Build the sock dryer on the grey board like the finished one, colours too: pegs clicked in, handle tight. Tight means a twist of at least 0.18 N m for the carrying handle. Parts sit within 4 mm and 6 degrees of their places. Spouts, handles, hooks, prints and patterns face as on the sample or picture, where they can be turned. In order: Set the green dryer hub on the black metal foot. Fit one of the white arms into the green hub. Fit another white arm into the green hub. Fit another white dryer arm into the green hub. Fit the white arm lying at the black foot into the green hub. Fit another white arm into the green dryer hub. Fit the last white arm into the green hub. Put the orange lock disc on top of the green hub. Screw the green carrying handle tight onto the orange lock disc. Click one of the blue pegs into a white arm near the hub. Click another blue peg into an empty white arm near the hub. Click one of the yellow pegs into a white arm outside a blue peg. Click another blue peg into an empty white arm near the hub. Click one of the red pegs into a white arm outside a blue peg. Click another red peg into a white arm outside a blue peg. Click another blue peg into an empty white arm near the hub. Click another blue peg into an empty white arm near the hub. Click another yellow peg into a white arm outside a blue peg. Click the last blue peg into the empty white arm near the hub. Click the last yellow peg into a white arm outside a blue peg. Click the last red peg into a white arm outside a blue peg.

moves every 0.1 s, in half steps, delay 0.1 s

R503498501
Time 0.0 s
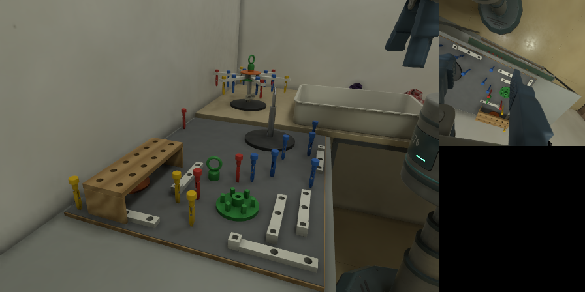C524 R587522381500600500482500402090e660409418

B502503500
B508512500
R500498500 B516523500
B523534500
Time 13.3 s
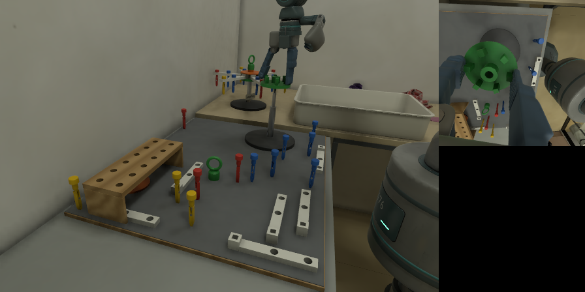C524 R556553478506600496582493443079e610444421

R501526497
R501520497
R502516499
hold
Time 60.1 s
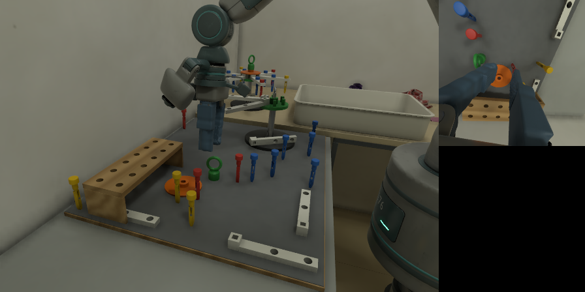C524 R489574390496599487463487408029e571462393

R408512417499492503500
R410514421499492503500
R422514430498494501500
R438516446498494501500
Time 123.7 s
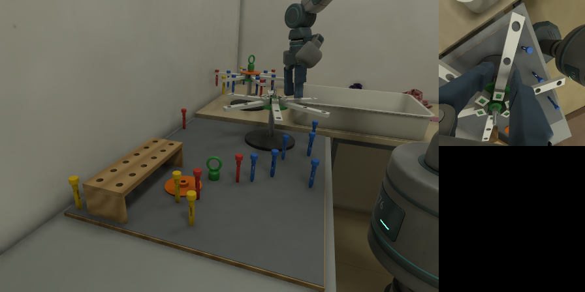C524 R568562488507599486539484409035e611447430

R435446432503510501500
R424460422501512502500
R419484417501512502500
R418508418500512500500
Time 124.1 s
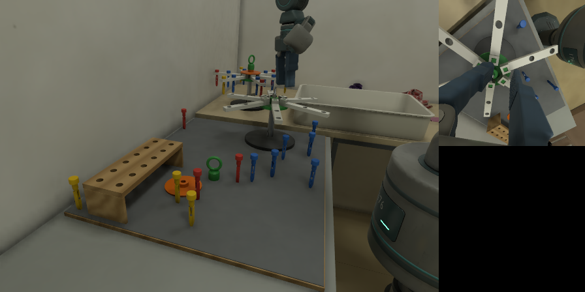C524 R553552473505599487532486406035e608445421

R418526416498514501500
R419536417499514503500
R422540418501512502500
R422542418501512502500
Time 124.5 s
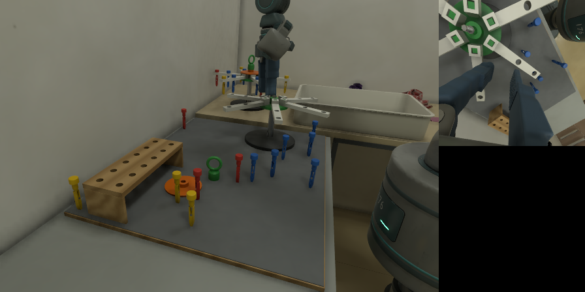C524 R535558456505599487523487404035e599447417

R421544421499512503500
R421544421499512503500
R423544420502514503500
R422544418502514503500
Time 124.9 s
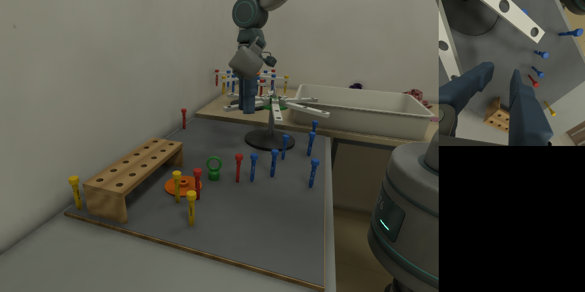C524 R518568438503599488514487402035e587453412

R421544421499512503500
R421544421499512503500
R421544421501512502500
R421544421501512502500
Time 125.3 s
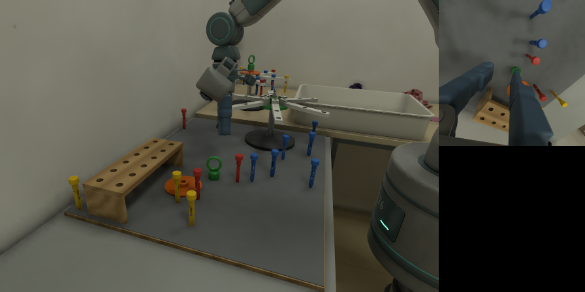C524 R500578421502599489504489401035e574461406

R422544423501512502500
R429542430499512503500
R441540442500510504500
R457536458500508504500
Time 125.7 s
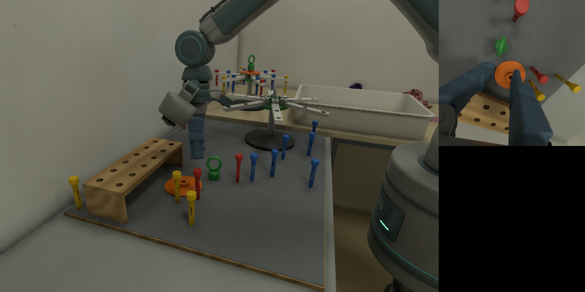C524 R484587405501599489496489401035e562472400

R474532476
R487524489
R496512498
R501502502500500500500
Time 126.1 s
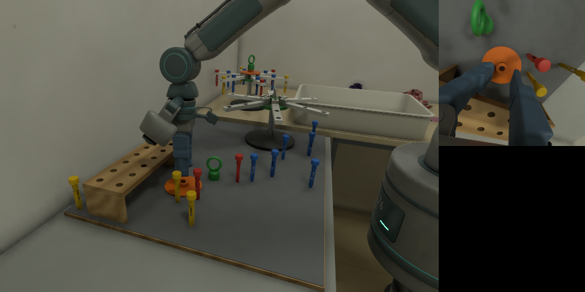C524 R479594399499599490493490401035e558476398

hold
R503498501
hold
hold
R503496501
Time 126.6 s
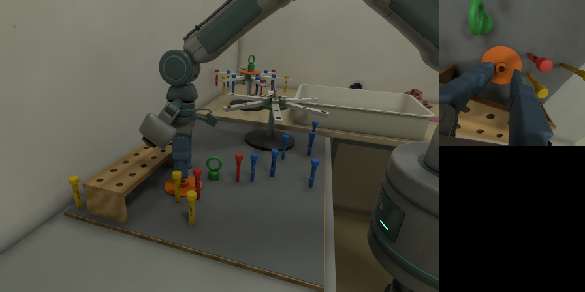C524 R479594399500599490493490401035e558477398

R504496502
hold
hold
hold
R499508503
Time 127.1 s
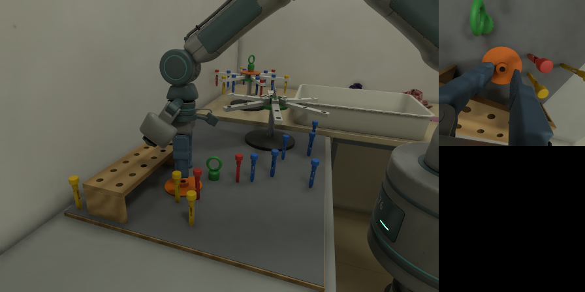C524 R479594400500599490493490401035e558476398

R498518504
R498532504
R501538502
R503532501
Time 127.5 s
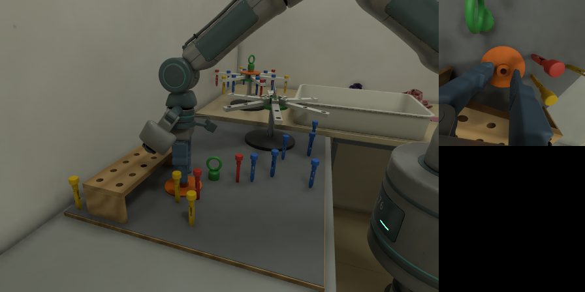C524 R478601400500599490493490401035e556480399

R504520502
hold
R501500502
hold
hold
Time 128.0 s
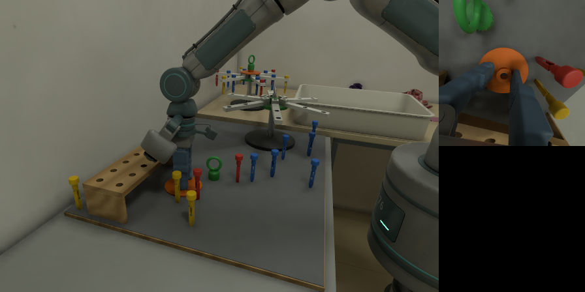C524 R478603401500599490493490401034e555482399

hold
R502500499498500501490
R502500499498500501490
R502500499500500500479
hold
R502500499
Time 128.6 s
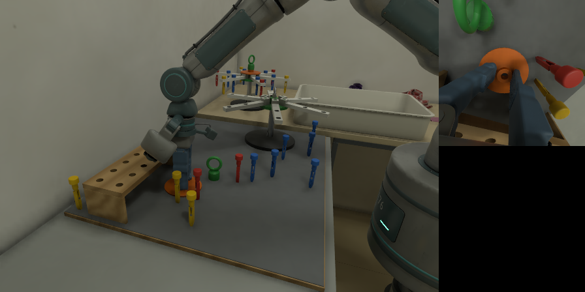C524 R478603401499599490493490401027e555482399

hold
hold
hold
R510492501
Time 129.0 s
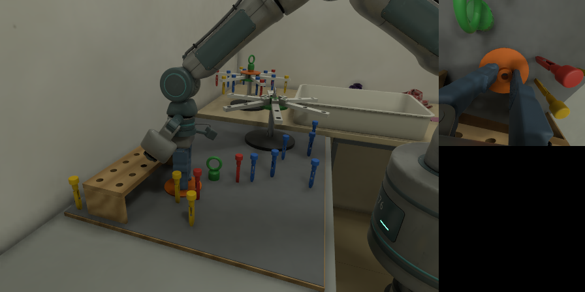C524 R478603401499599489493489401027e555482399

R514480501
R513462502
R510450501
R505436501
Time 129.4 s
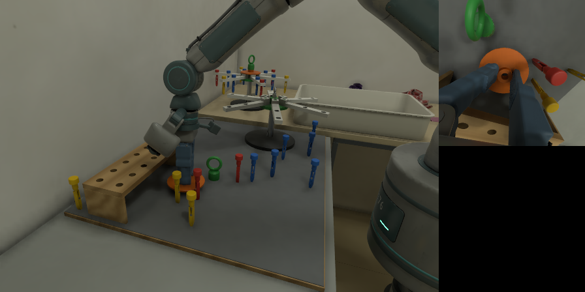C524 R481597401499599490493490401026e558477399

R505426501
R514418515
R528420532
R550432559
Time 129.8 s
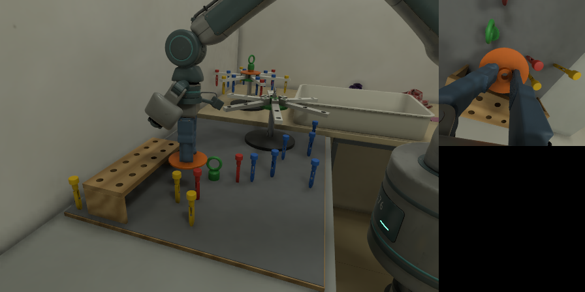C524 R484580405499599490493490401026e566467400

R569446578
R577456589
R578458591
R577460592
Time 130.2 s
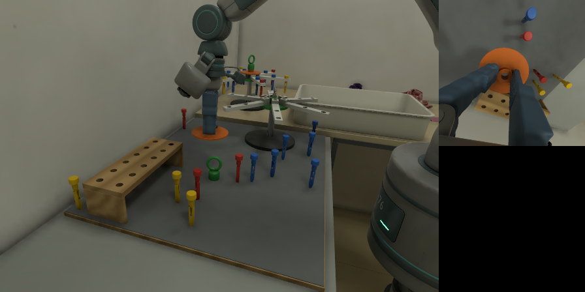C524 R499570423499599489493489401026e579457407

R577460592
R578460591
R577460589
R575460586
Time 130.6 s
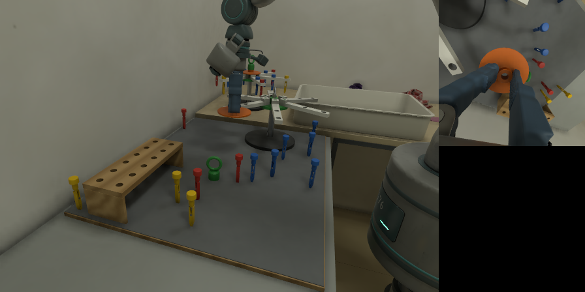C524 R516562443499599489493489401026e591450414

R572462583
R565466576
R557470566
R548474555
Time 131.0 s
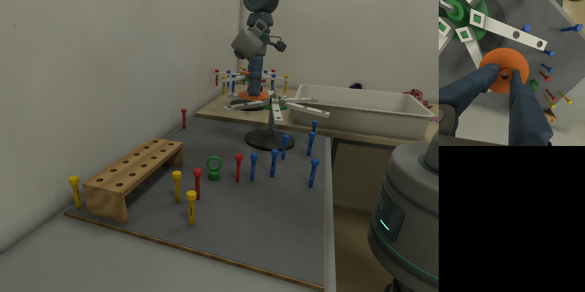C524 R530555460499599489493489401026e600447418

R542478548500500500500
R534480538
R526484529
R515490514
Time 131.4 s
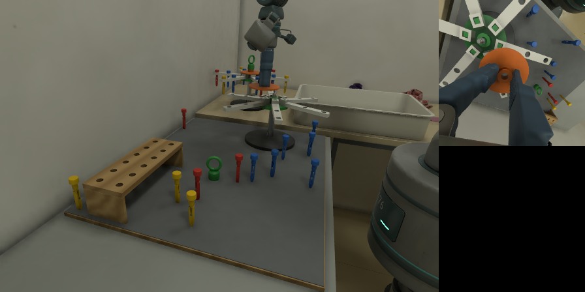C524 R537551469499599489493489401026e604446420

hold
hold
hold
hold
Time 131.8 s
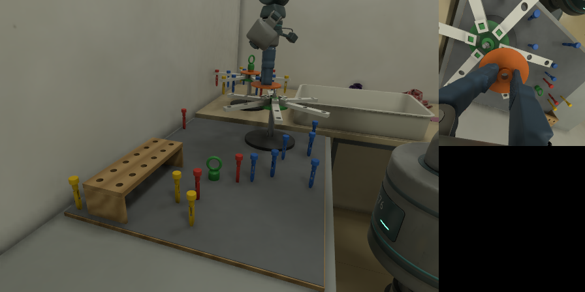C524 R537551469499599489493489401026e604446420

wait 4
R512498509
R525496523502500499500
R533496532
R534498534501500497500
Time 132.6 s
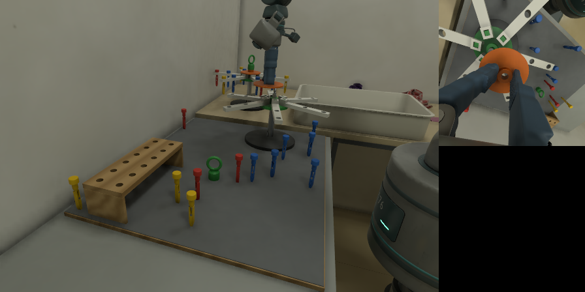C524 R542551474499599489493489401026e605446422

R534504534
R530512531
R519524517502500499500
R507536505
